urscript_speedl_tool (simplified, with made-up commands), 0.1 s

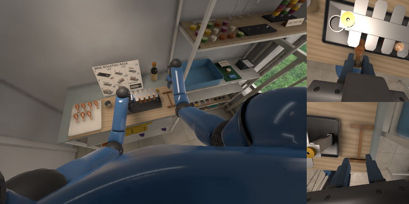R 151 690 560, 0 100 0, 87 0 50, 36. L -192 711 394, -6 98 21, 96 0 27, 21. Base. Head -14 60. Camera 904, 0 87 50, 100 0 0

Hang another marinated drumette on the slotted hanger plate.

right: speedl(in_tool([0.000, 0.000, 0.000, 0.00, 0.00, 0.00]), a=5)
right: rq_move(157)
left: speedl(in_tool([0.039, 0.122, 0.029, 0.01, 0.10, 0.11]), a=5)
left: rq_move(201)
set_base([0.000, 0.000, 0.00])
set_head([0.00, 0.00])
